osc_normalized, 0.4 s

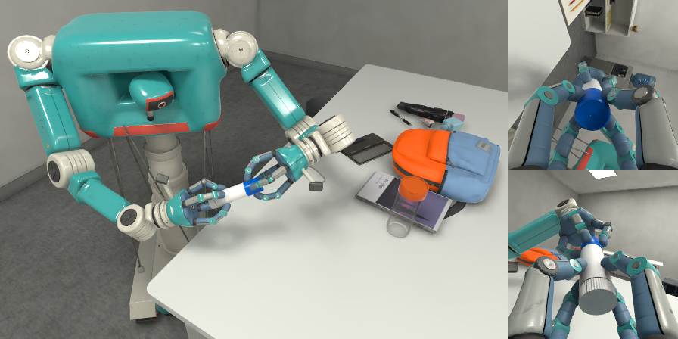R 467 195 171, 8 94 34, 83 12 -54, 24, tips 0 -18 121, 20 0 122, 0 20 122, -17 0 121. L 467 261 197, 26 -89 -38, 82 0 57, 27, tips 0 20 121, 21 0 121, 0 -20 121, -18 0 121. Camera 1018 191 678, -78 10 -62, 13 99 0

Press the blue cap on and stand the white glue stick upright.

[0.000, 0.000, 0.000, 0.000, 0.000, 0.000, 0.86, 0.000, 0.000, 0.000, 0.000, 0.000, 0.000, 0.000, 0.000, 0.000, 0.000, 0.000, 0.000, 0.012, 0.138, 0.043, 0.000, 0.000, 0.000, 0.81, 0.000, 0.000, 0.000, 0.000, 0.000, 0.000, 0.000, 0.000, 0.000, 0.000, 0.000, 0.000]
